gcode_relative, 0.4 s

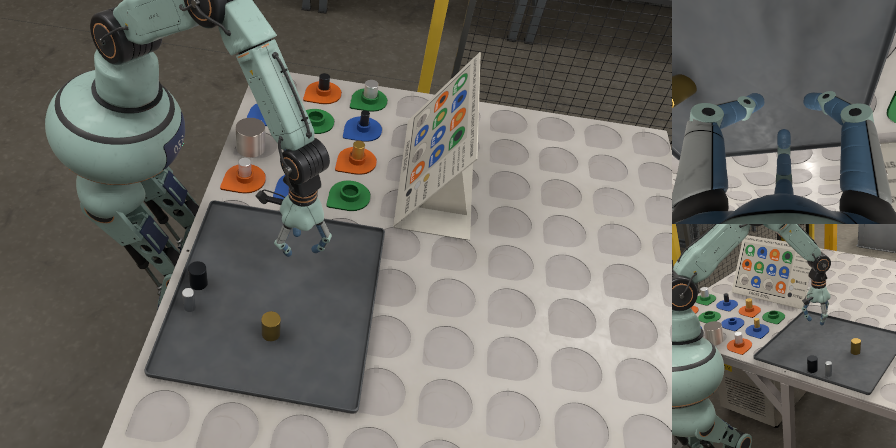R 442 -299 103, 0 1 -100, 61 79 1, 52, tips 0 -34 146, 29 17 147, -30 17 146. Base. Camera 595 -1305 1292, -5 67 -74, 98 16 7

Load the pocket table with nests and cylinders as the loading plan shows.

G91 G1 X-15.3 Y-103.7 Z-2.2 A0.0 B0.0 C0.0 S52.3
